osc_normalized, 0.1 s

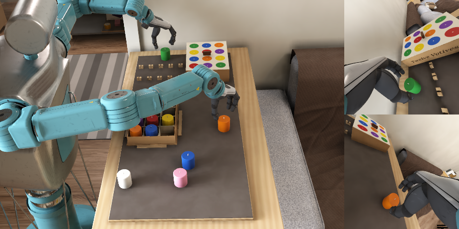R 680 40 88, 0 0 -100, 71 71 0, 56, tips 15 12 124, 24 82 125, 7 82 125. L 456 523 87, 0 0 -100, -87 -50 0, 56, tips 14 -11 124, 24 -82 125, 7 -82 125. Base. Camera 600 -1106 997, -6 78 -62, 100 3 -6

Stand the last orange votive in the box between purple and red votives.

[0.000, 0.000, -0.062, 0.000, 0.000, 0.000, 0.12, 0.000, 0.038, 0.000, 0.000, -0.035, 0.000, 0.000, -0.035, 0.000, 0.000, 0.000, 0.000, 0.000, 0.000, 0.000, -0.16, 0.000, 0.000, 0.000, 0.000, 0.000, 0.000, 0.000, 0.000, 0.000, 0.000, 0.000, 0.000]
